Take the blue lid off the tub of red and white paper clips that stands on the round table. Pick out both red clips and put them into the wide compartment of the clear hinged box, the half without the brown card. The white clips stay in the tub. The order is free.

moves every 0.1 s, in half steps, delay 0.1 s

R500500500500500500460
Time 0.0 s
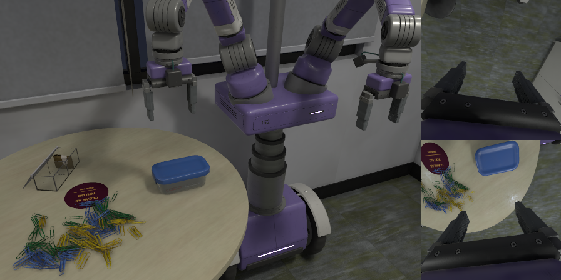C530 R479596453500600500593500537094e499518522 L609605457500600500593500537094e618529529

R500502503500502500460 L496502501501498501500
R500506506500508500460 L489504505501494501500
R501508510500512500500 L478510512506488503500
R501510513500514500460 L464516520508480506500
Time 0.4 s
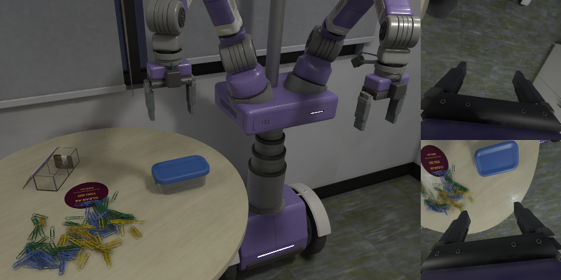C530 R479597454500600500595500532075e499517523 L607606458499600502591500541094e617529529

R500514514500518500460 L453522526510474507500
R501518518500524500467 L446524527511470509500
R502520523500528500500 L443526527514468509500
R502522523500530500500 L441526528514468509500
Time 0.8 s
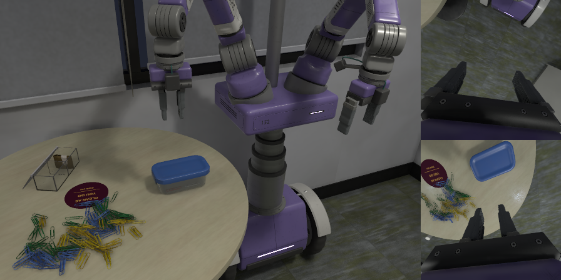C530 R480601458500600500599500515027e499516526 L595611464491599510580501560094e614529528

R502524523500530500500 L441526528512468510500
R501524524500530500500 L441524528511470512500
R501524524500530500500 L443524527511470514500
R501524524500530500500 L444524525511470517500
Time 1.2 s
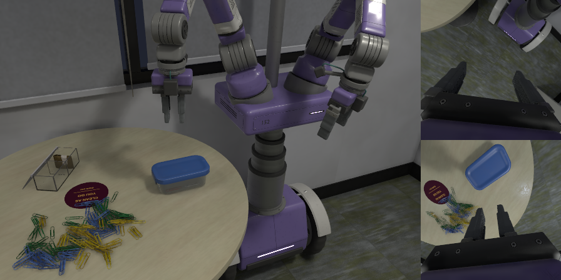C530 R480606463500600500600500491027e498516529 L582617470480597515563501578094e611529528

R501524524500530500500 L443526524509470519500
R502524523500528500500 L440528524509470519500
R502524523500528500500 L436530525509472519500
R501526524500530500500 L433534525509472519500
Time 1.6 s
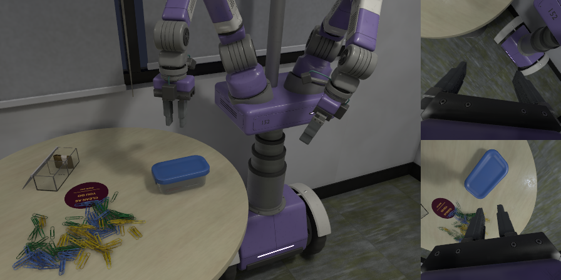C530 R480611469500600500595500469027e498515531 L569623476463592516543502590094e612530527

R502526526500530500500 L431536524509470519500
R502526526500530500500 L429538524509470519500
R501530527500530500500 L430536522505472520500
R501532527500530500500 L434534518502474523500
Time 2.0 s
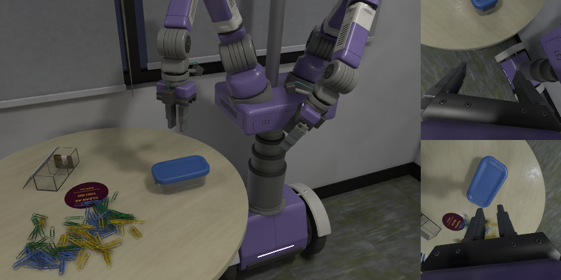C530 R481618474500600500585500448027e498515532 L553631481447584511522501598094e611533524

R502532528500528500500 L439532517499476525500
R502534528500528500500 L440532515498474527500
R502534528500530500500 L439534514497474525500
R502536528500530500500 L437536515498476524500
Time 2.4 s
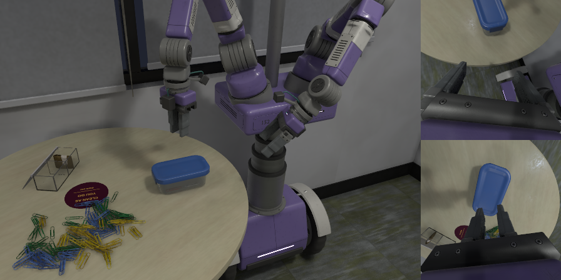C530 R481625481500600500571500430027e497515532 L539639485431573499502504600094e619542518

R502536528500530500500 L436538517498476524500
R503536530500530500500 L436538517497474525500
R503536530500528500500 L435536515496474528500
R502536528500528500500 L435536513496474528500
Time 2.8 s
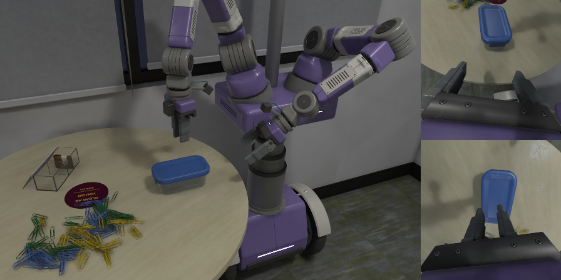C530 R482633487500600500554500416027e497516531 L525648489421559484483503598094e636578509

R499532525500526500500 L438532510497476525500
R500526520500520500500 L445528509497480520500e489664524
R501518516500514500500 L457524507497482517500e478622526
R501514513500512500500 L467520506498486513500e480584522
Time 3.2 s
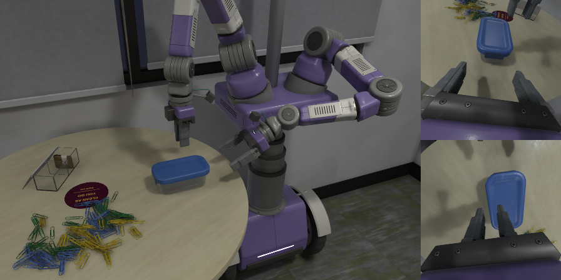C530 R482639492500600500540500408027e496517528 L513654491416546470467501594094e636615512

R501510507500508500500 L480512505500492508500e486546514
L491506503e494518506
hold
hold
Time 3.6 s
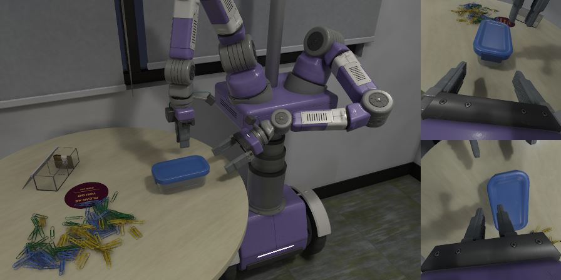C530 R482641493500600500536500407027e496517527 L510656492416542467463500593094e634621514

R500500500
R500508500 L494508497499500501500
R500516500 L486518494498500504500e490516504
R501528499 L473530489497500508500e479528507
R503538500 L464538485494500511500e467538509
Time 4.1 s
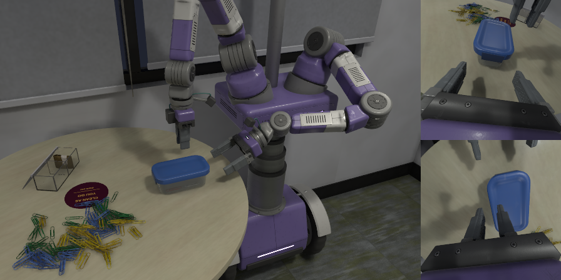C530 R482643493500600500536500407027e495519524 L508659491415540466463500593094e631624515

R503538500 L457532483496500510500e459528503
R501530499 L455520482e454508492
R500524500 L454510483e449492485
R500520500 L455502482e450486482
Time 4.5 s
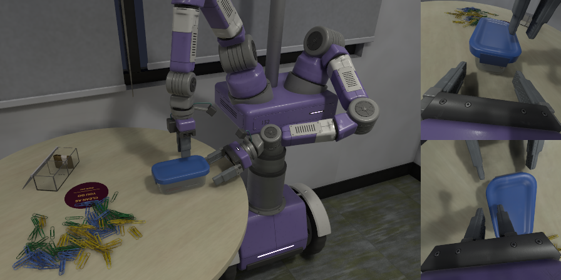C530 R483651493500600500536500407027e494523516 L498665487413535466463500593094e621627514

R500516500 L464500485e459486486
R500514500500498500500 L475500491e472490491
L487498495e485494495
Le496498498
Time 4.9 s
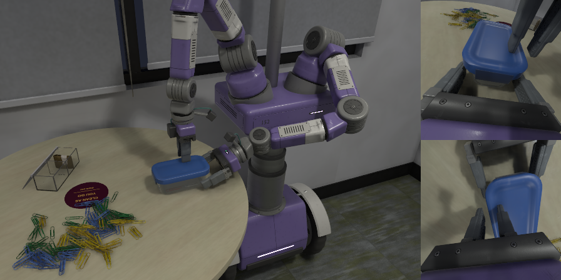C530 R482654493500600500537500407027e494524514 L491665485413535466463500593094e614625512

hold
R500504500500500500473 L500500500500500500460
L500500500500500500460
L500500500500500500460
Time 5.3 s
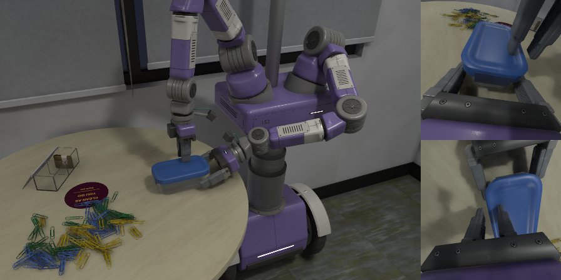C530 R483654492500600499537500407027e493524514 L491665484413535466463500593094e614625512

hold
hold
L500500500500500500460
L500500500500500500490
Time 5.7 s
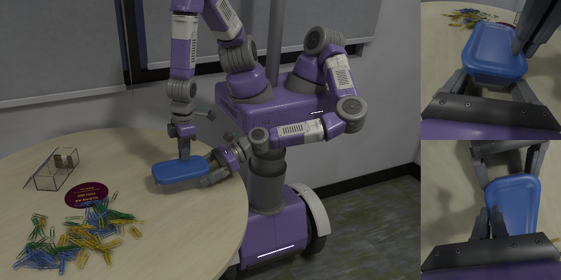C530 R483654492500600499537499407011e493524514 L491665484413534465463500593077e614625512

L499500499500500500490
L499500499500500500490
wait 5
R500500503 L501504499e499498499
R500494503 L500506497e499496499
R500488503 Le499498499
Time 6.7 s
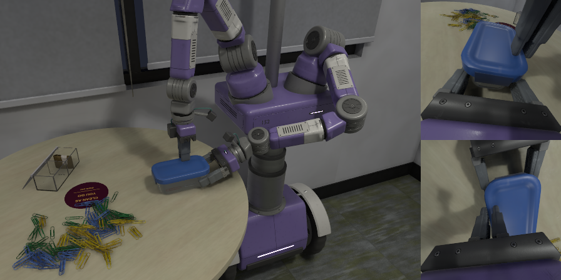C530 R483654492499600499537500407011e494524514 L491665484412534466464500593077e614624511

R500484503 L501506499
R500482503501500499500
R500482503
R500480500
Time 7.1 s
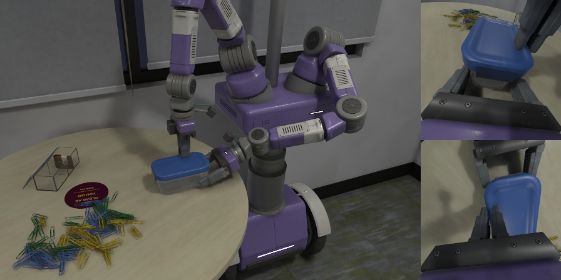C530 R483650493500600500537500407011e495522518 L491665484412534466463500593077e614624511

R499478499
R499476499
R500474500
R500474500
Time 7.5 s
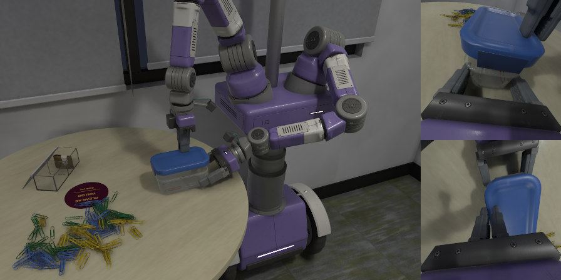C530 R482644493500600500537500407011e495519523 L491665484412534466463500593077e614624511

R500476500
R499486499
hold
hold
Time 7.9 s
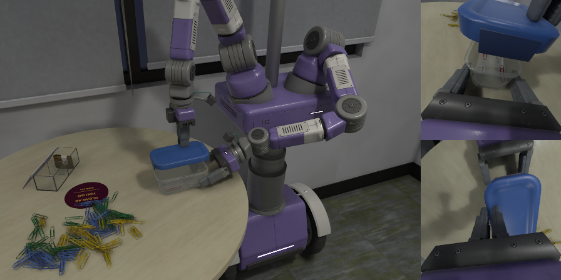C530 R482641493500600500537500407011e496517527 L491665484412534466463500593077e614624511

hold
R503500494 L501506499500500500517
R507500485
R512502472
R515502458
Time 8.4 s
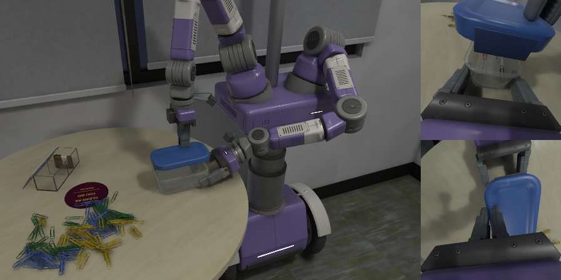C530 R484641490500600500537500407011e496518525 L491665484412534465463500593084e614625511

R521502444
R527502436 L500500503
R529502431 L508500506
R529504429 L522498509e518488496
